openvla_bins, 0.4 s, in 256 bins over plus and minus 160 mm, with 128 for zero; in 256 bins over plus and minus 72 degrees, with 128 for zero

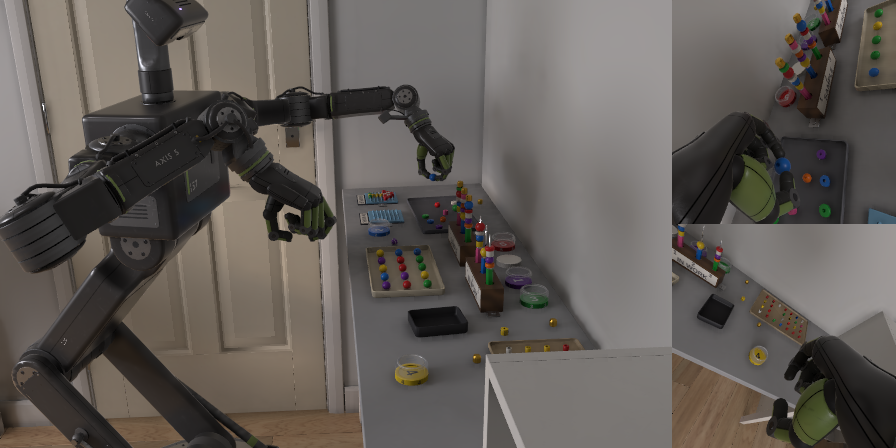R -56 31 1174, 4 94 34, 99 -1 -10, 13, tips 17 27 106, 18 67 107, 7 44 74, -10 40 66, -21 39 60. L 249 -110 1898, 5 94 34, -67 -22 71, 7, tips 18 -31 106, 18 -62 108, 7 -44 70, -10 -40 63, -21 -39 57. Base. Camera 660, -4 -94 -34

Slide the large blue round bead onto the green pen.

128 128 128 128 128 128 35 128 128 128 128 128 128 128 128 128 128 128 128 128 128 128 133 110 55 128 128 128 17 128 128 128 128 128 128 128 128 128 128 128 128 128 128 128 128 128 128
